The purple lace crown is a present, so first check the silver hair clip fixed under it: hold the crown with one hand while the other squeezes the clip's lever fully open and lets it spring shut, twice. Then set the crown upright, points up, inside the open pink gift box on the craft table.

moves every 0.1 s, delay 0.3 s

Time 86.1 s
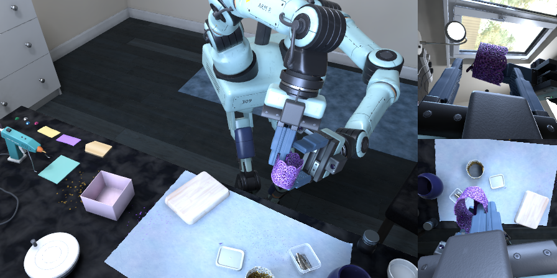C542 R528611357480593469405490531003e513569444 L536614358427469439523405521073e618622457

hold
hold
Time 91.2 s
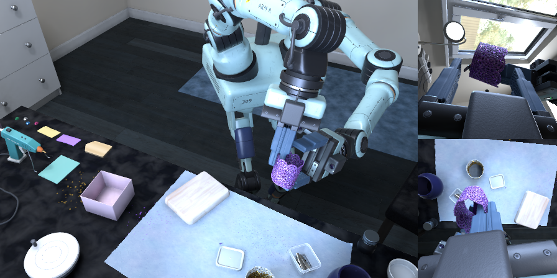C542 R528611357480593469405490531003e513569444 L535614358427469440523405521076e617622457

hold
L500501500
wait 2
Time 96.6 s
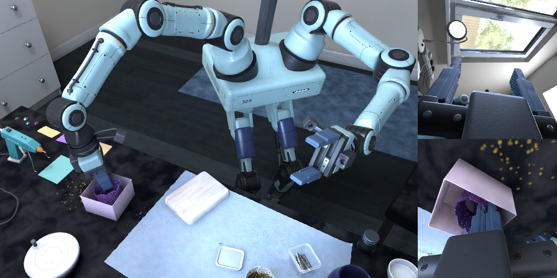C542 R433671397519598498465509593004e459585457 L544618365427469439523405521076e629624461

R500497500
R500492500
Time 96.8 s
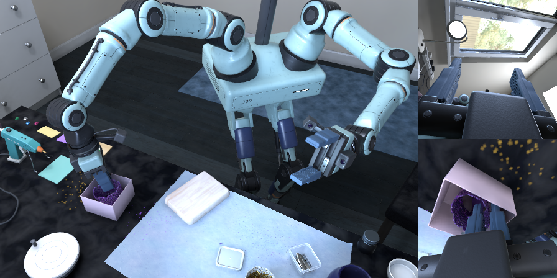C542 R433671397519598498465509593010e459585457 L544618365427469439523405521076e629624461

R500483500
R500473500
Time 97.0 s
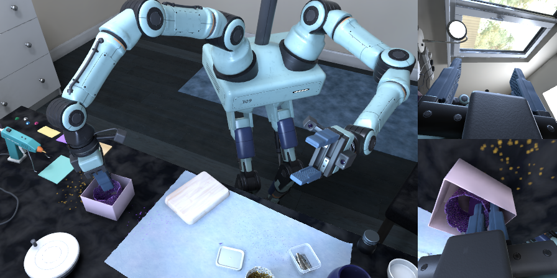C542 R433671397519598498465509593010e459585457 L544618365427469439523405521076e629624461

R500462501
R499452501
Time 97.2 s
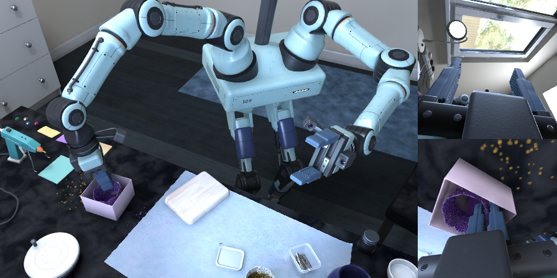C542 R433670397519598498465509593010e459584457 L544618365427469439523405521076e629624461

R500446501
R500443501
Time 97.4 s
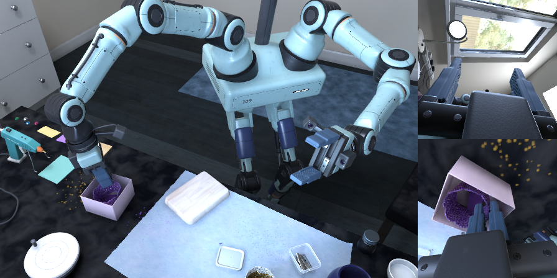C542 R433666397519598498465509593010e460581458 L544618365427469439523405521076e629624461

R500448500500500500525
R500458501
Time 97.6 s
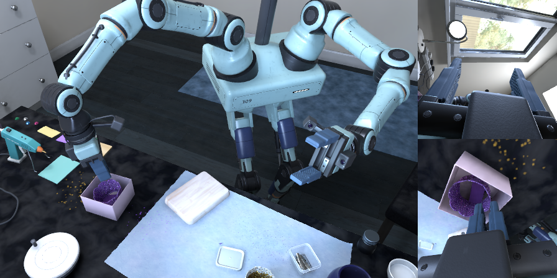C542 R433658398519598498465509593010e462578459 L544618365427469440523405521076e629624461

R500472500
R500485500
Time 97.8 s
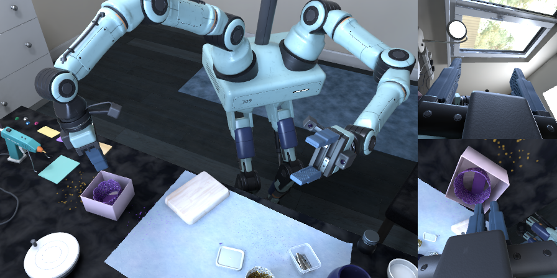C542 R433648398519598498465509593013e463575460 L544618365427469440523405521076e629624461

hold
hold
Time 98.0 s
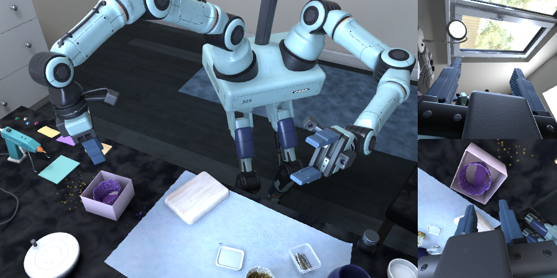C542 R433641398519598497465509593035e464574461 L544618365427469439523405521076e629624461

hold
hold
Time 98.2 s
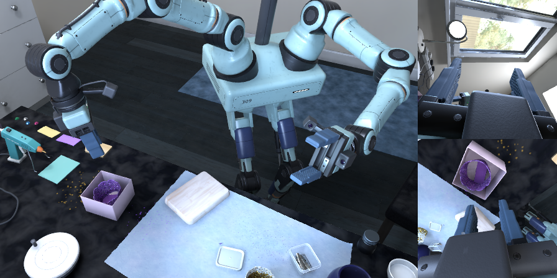C542 R433639398519598497465509593035e464574460 L544618365427469439523405521076e629624461

hold
hold
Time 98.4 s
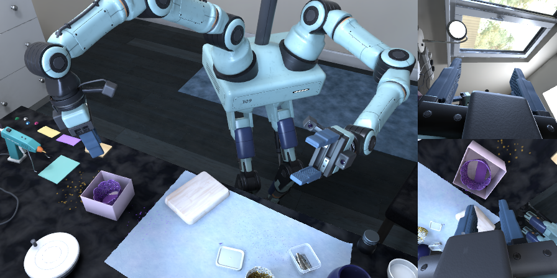C542 R433639398519598498465509593035e464574460 L544618365427469439523405521076e629624461

hold
hold
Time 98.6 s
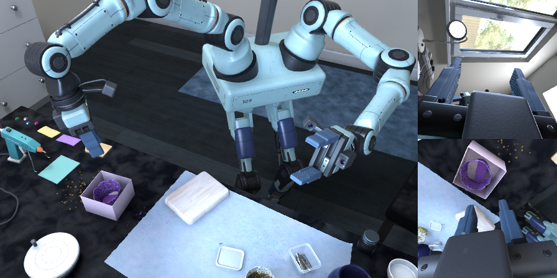C542 R433639398519598498465509593035e464574460 L544618365427469439523405521076e629624461

hold
hold
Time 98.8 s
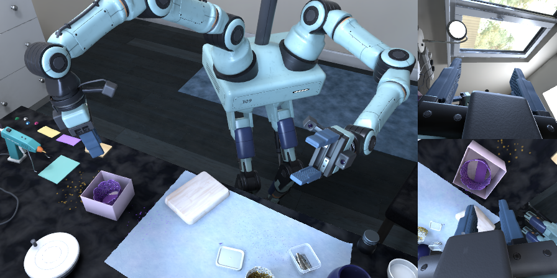C542 R433639398519598498465509593035e464574460 L544618365427469439523405521076e629624461

hold
hold
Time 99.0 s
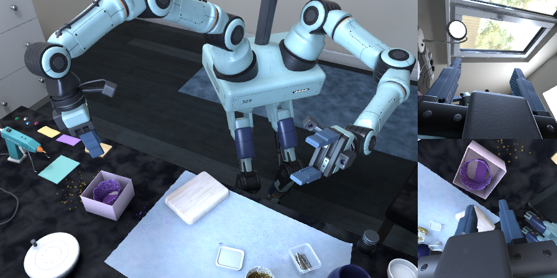C542 R433639398519598498465509593035e464574460 L544618365427469439523405521076e629624461

done
